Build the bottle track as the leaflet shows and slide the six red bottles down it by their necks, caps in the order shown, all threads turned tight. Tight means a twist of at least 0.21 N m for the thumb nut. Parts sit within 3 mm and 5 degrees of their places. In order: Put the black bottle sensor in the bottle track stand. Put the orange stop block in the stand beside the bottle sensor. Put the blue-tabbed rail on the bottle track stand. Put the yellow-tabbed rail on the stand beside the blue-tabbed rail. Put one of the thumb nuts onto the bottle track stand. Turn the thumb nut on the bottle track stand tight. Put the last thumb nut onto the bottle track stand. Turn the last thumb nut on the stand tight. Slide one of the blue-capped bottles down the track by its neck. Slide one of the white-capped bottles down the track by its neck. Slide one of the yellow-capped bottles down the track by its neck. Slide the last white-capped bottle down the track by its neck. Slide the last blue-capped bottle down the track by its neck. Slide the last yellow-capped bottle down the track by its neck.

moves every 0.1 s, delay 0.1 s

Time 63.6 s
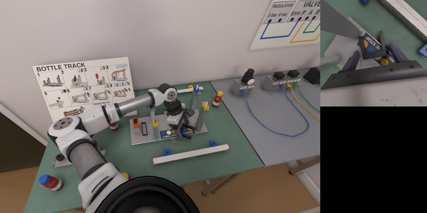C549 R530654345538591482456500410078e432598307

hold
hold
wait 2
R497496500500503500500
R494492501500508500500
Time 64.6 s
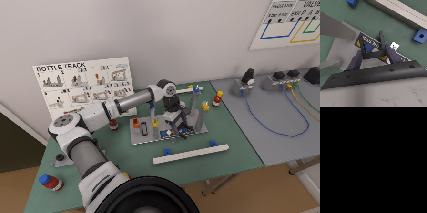C549 R525652345531591471432500426065e433596309

R490500500500523500500
R492501500500520500500
R495504500500512501500
R497508500500505501525
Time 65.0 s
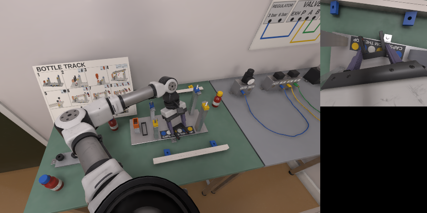C549 R522652345523590464416500447065e436595312

R498506500
hold
hold
hold
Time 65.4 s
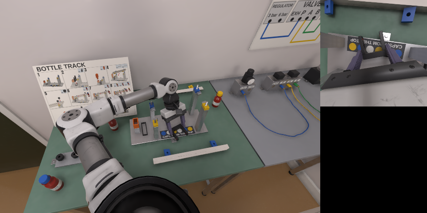C549 R521654345522591464414500448079e436595313

hold
hold
hold
R500492499
R501483496
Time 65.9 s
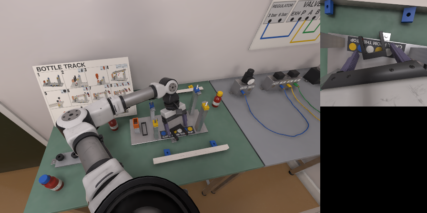C549 R521654345522591464415500448090e436595313

R503479487
R506480476
R512482463501500500500
R516484457505500502500
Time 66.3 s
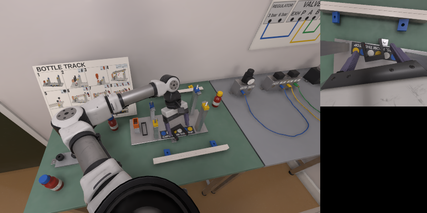C549 R523646338522591464415500448090e434591311

R515491464515500509500e501482504
R512497477525500515500
R511501487530500519500
R511502492532500520500
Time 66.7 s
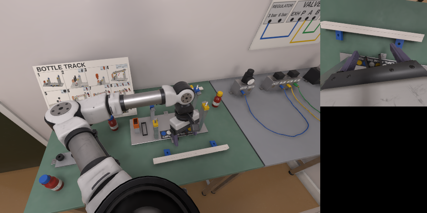C549 R529643325507599489415500448090e438579316

R511504498532500519500
R509506504531500518500e567475536
R502507513530500518500e567480530
R495506519529500518500e568472522
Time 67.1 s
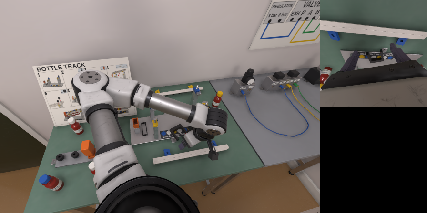C549 R532644325483595528415500448090e457569328

R490502520525500515500e556474513
R489500516520500511500e542480507
R492500509511500506500e525489502
R497500504
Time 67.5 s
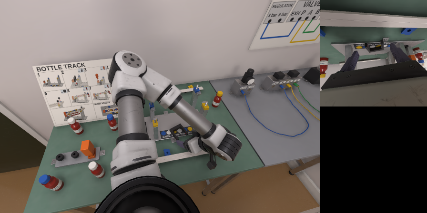C549 R529646332464572560414501448090e482559335

hold
hold
R496506505
R493511511
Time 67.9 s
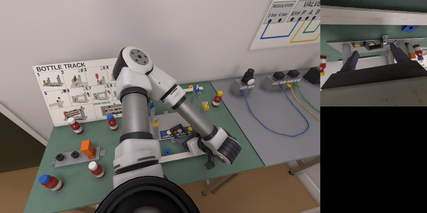C549 R529645333464571561414500448090e482558335

R491513514
R492513513
R494512511
R495511509
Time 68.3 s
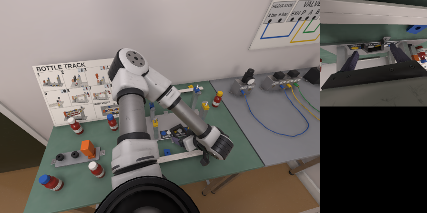C549 R525650338464571561414500448090e479559334

R497506506
hold
hold
R500500500500500500466
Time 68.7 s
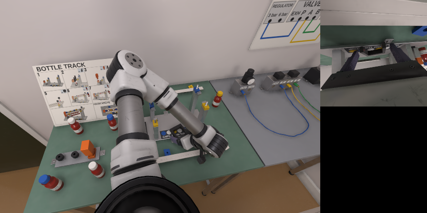C549 R524653340464571561414500448090e477560334

hold
hold
hold
hold
hold
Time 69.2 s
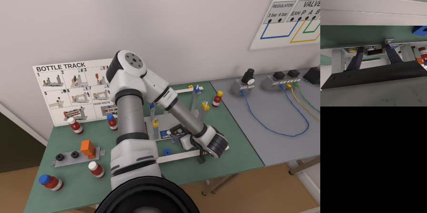C549 R524653340464571561414500448065e477560334

hold
hold
R500487499499499499500
R499472498496497498500
R495456493490491494500
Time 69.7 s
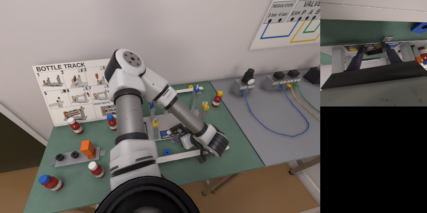C549 R524650340464572559415500448065e477559333

R490446487485485489500e449469472
R483443479481481484500e429489464
R476446474480478481500e420506457
R468452472480476478500e419514446
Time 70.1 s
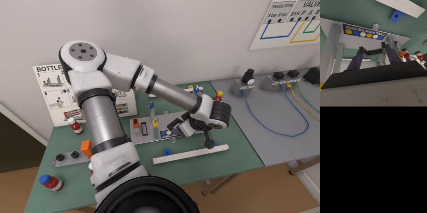C549 R518626332470591530431501427065e448550318

R463456472480476475500e420512430
R459461478482475473500e426519420
R457466487484475472500
R458477502488477472500
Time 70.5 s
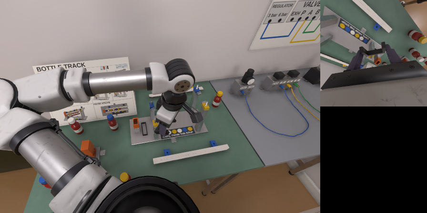C549 R504611323496600503457501410065e425554296

R461488516491478473500
R466505529493478473500
R472520537495478473500
R477536539498479473500
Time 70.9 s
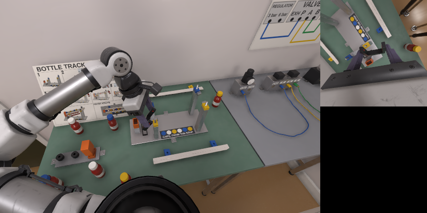C549 R489609331536593495487500401065e410574271

R481547536500479474500
R484554529502482477500
R487555522502485482500
R490546514502491490500
